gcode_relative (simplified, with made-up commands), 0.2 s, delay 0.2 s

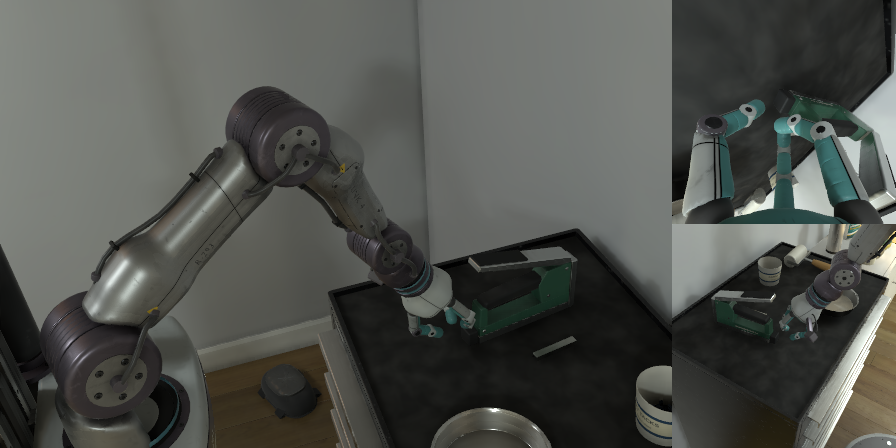R 511 153 57, 47 16 -87, 87 8 49, 21, tips 0 -29 123, -3 -2 115, -17 10 122. Camera 214 -641 837, 15 81 -57, 96 -25 -11

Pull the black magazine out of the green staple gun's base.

G91 G1 X0.0 Y0.0 Z0.0 A0.0 B0.0 C0.0 S32.4
M100 (index) -1.3 -0.8 -3.4
